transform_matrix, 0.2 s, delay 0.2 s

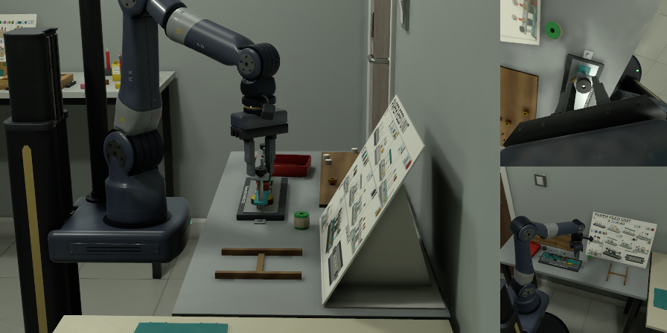R 370 -212 106, 0 0 -100, -84 -54 0, 34. Base. Camera 464 -1880 570, -7 96 -27, 100 6 -2
matrix: 0.538 -0.843 0.004 0.370 -0.843 -0.538 0.001 -0.212 0.002 -0.003 -1.000 0.106; gripper: 0.034
base: 0.000 0.000 0.000

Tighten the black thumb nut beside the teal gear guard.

matrix: 0.649 -0.761 0.003 0.370 -0.761 -0.649 0.000 -0.212 0.002 -0.003 -1.000 0.105
